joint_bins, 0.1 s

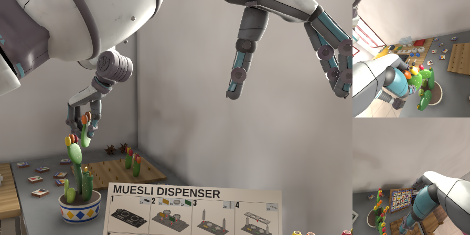R joints 71 69 -32 92 47 -91 42, 697 -652 559, 8 -6 -99, 80 -59 10, 119, tips 21 -14 152, 30 130 154, 6 130 155. L joints 113 32 -118 106 116 -101 -148, 520 159 312, -1 4 -100, 80 -60 -3, 9, tips 21 -42 153, 33 -73 155, 9 -71 155. Torso joints 558. Camera 363 -1115 629, 34 92 -21, 94 -35 1

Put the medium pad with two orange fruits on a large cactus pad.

127 128 128 128 128 128 128 255 128 128 128 128 128 128 128 128 128 124 127 127 127 125 130 128 0 128 128 128 128 128 128 128 128 128 129
